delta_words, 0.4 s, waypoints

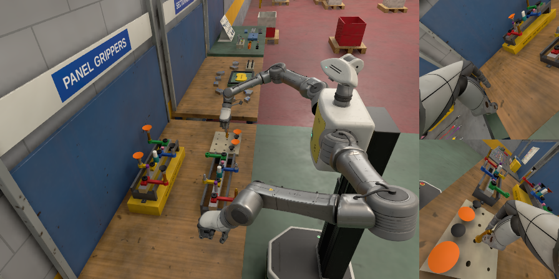R 63 1032 1538, 0 100 0, -33 0 -94, 2, tips 16 37 134, 17 63 135, 7 49 68, -11 46 60. L -26 800 557, 0 100 0, 92 0 -38, 26, tips 14 -21 134, 16 -80 136, 7 -47 80, -11 -44 71. Base. Camera 1134, -3 58 81, 100 5 0

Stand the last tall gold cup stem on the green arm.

R left 42 up 61 near 80 tipaway 0 close 2t503529488i506471486m500499500r500499501 L right 0 tipaway 0 open 1t500500500i499500500m500500500r500500500
